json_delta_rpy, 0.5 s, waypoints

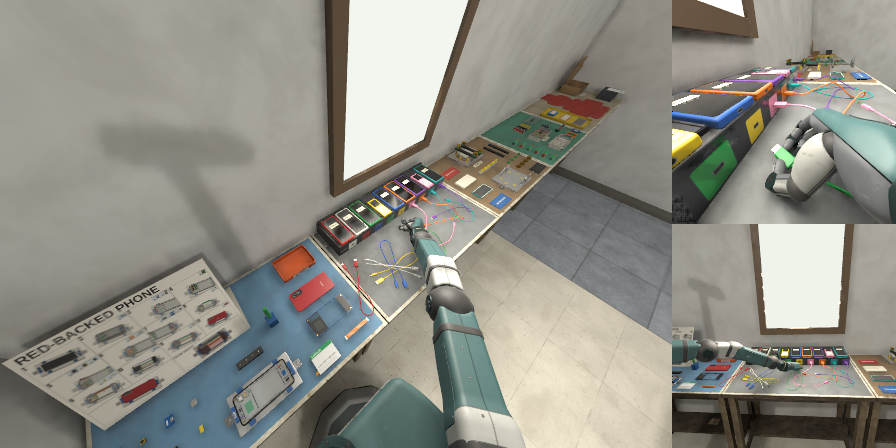R 673 579 -3, 4 70 -71, 100 -3 3, 8, tips 19 29 105, 19 59 106, 6 44 71. Base. Head 52 50. Camera -14 233 826, 40 51 -77, 79 -62 0

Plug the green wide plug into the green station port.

{"arm": {"position": {"x": -2.1, "y": -0.9, "z": -14.2}, "rotation": {"roll": 0.0, "pitch": 0.6, "yaw": -0.3}, "grip": 0.00, "thumb": {"thumb_x": 0.8, "thumb_y": 20.1, "thumb_z": -8.8}, "index": {"index_x": 3.1, "index_y": -15.9, "index_z": -8.4}, "middle": {"middle_x": 0.7, "middle_y": 1.1, "middle_z": -4.3}}, "base": {"forward": 0.1, "left": 0.0, "turn_left": 0.0}}
